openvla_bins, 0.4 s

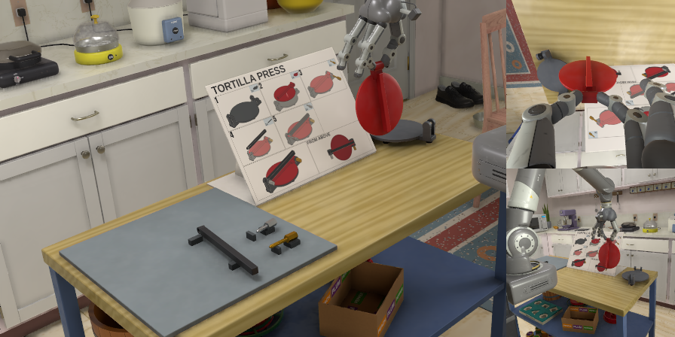R 311 -269 1739, -4 89 46, -81 24 -54, 23, tips 0 -26 175, 30 94 176, 0 20 178, -30 94 176. Camera 734, -8 -91 -40

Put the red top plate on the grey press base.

172 103 181 124 128 124 14 128 128 128 128 128 128 128 128 128 128 128 128
